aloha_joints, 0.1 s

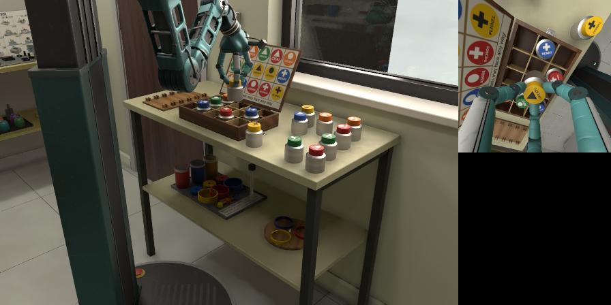R joints -65 10 121 -19 -95 -158, 273 324 143, 0 -1 -100, -82 -57 0, 32, tips 0 -25 152, 21 12 152, -20 12 152. Torso joints 685. Base. Camera 233 -998 498, 1 91 -42, 100 -2 -1
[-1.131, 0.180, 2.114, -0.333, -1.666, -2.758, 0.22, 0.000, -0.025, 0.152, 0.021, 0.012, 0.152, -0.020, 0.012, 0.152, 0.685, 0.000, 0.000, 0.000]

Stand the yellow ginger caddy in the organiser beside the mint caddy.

[-1.198, 0.178, 2.053, -0.304, -1.591, -2.762, 0.11, 0.000, -0.015, 0.148, 0.009, 0.005, 0.147, -0.009, 0.005, 0.146, 0.685, 0.000, 0.000, 0.000]
